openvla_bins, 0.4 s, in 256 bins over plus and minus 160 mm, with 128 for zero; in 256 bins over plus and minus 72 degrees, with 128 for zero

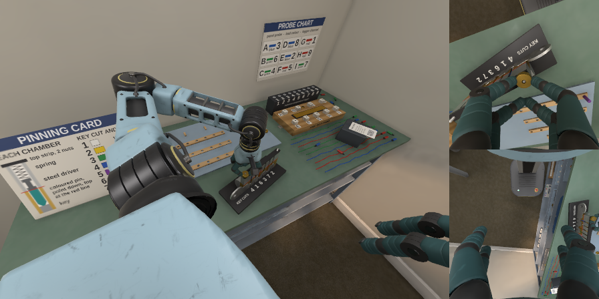R 220 144 155, 0 68 73, -51 -63 59, 112, tips 19 -66 131, 19 66 131, -19 66 131, -19 -66 131. L 72 69 587, -1 61 79, -99 10 -9, 19, tips 18 17 130, 19 -18 131, -19 -5 127, -19 8 127. Base. Head 59 47. Camera 618, 0 -68 -73

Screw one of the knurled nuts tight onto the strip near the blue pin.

128 128 128 128 128 128 255 128 128 128 128 128 128 128 128 128 128 128 128 128 128 129 128 129 129 32 128 136 130 129 115 133 128 124 130 128 132 129 128 128 128 128 128
